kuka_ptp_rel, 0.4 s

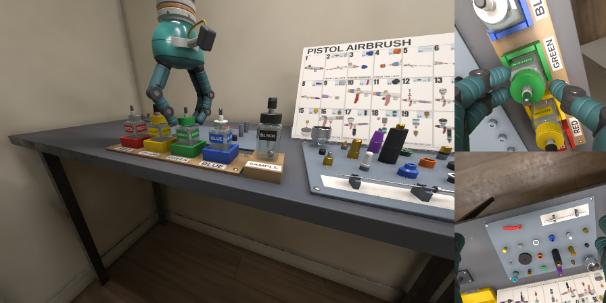R joints 147 71 -74 120 129 -98 -5, 352 -119 259, 0 0 -100, 0 100 0, 126, tips 0 -75 146, 12 74 147, -12 74 147. L joints 124 102 -89 135 -76 83 -133, 373 292 81, -1 0 -100, -98 20 1, 37, tips 0 27 145, 12 -27 147, -12 -27 146. Torso joints 359. Base. Head 34 20. Camera 169 52 121, 77 53 -35, 56 -83 0

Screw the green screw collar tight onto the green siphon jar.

L: PTP_REL {A1 -2.11, A2 -0.12, A3 2.50, A4 0.15, A5 -0.16, A6 0.05, A7 44.77}
L: GRIP(37.7)
